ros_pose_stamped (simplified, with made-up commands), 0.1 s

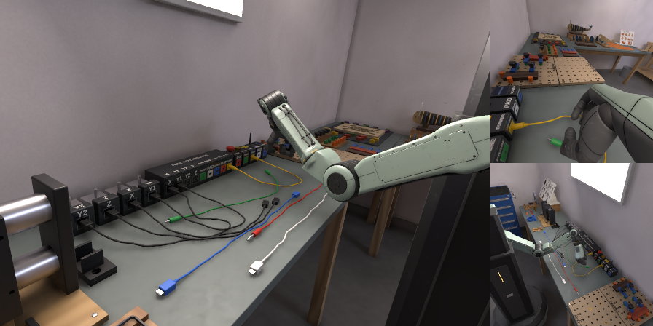R -236 -647 92, -15 -39 -91, -85 53 -9, 9, tips 22 37 128, 24 76 130, 8 52 90, -13 48 80. Base. Camera 753 -139 425, -79 -52 -33, -57 81 9
pose: {position: {x: -0.2360, y: -0.6474, z: 0.0917}, orientation: {x: 0.466, y: -0.859, z: 0.141, w: 0.161}}
gripper: {position: 0.0086}
thumb: {thumb_x: 0.0223, thumb_y: 0.0365, thumb_z: 0.1285}
index: {index_x: 0.0235, index_y: 0.0762, index_z: 0.1302}
middle: {middle_x: 0.0083, middle_y: 0.0523, middle_z: 0.0897}
ring: {ring_x: -0.0133, ring_y: 0.0483, ring_z: 0.0796}
base: {forward: 0.0000, left: 0.0000, turn_left: 0.000}

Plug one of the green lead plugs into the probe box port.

pose: {position: {x: -0.2330, y: -0.6474, z: 0.0825}, orientation: {x: 0.466, y: -0.858, z: 0.141, w: 0.161}}
gripper: {position: 0.0090}
thumb: {thumb_x: 0.0225, thumb_y: 0.0364, thumb_z: 0.1284}
index: {index_x: 0.0235, index_y: 0.0761, index_z: 0.1301}
middle: {middle_x: 0.0082, middle_y: 0.0524, middle_z: 0.0899}
ring: {ring_x: -0.0133, ring_y: 0.0485, ring_z: 0.0794}
base: {forward: 0.0001, left: 0.0000, turn_left: 0.001}
